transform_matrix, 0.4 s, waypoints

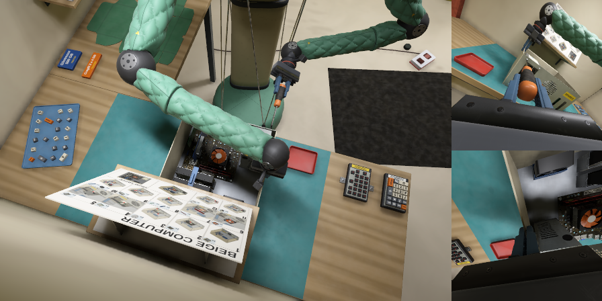R 810 20 162, 0 0 -100, -24 -97 0, 3. L 466 81 157, 97 -24 0, -22 -89 40, 29. Base. Camera 1102 -98 1138, -36 -3 -93, -5 100 -1
right matrix: 0.970 -0.242 -0.001 0.810 -0.242 -0.970 0.000 0.020 -0.001 0.001 -1.000 0.162; gripper: 0.003
left matrix: 0.100 -0.223 0.970 0.466 0.384 -0.891 -0.244 0.081 0.918 0.396 -0.003 0.157; gripper: 0.029
base: 0.000 0.000 0.000

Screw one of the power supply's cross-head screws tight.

right matrix: 0.970 -0.241 -0.004 0.810 -0.241 -0.970 -0.003 0.020 -0.003 0.004 -1.000 0.162; gripper: 0.000
left matrix: 0.090 -0.227 0.970 0.473 0.361 -0.900 -0.244 0.080 0.928 0.372 0.001 0.157; gripper: 0.000
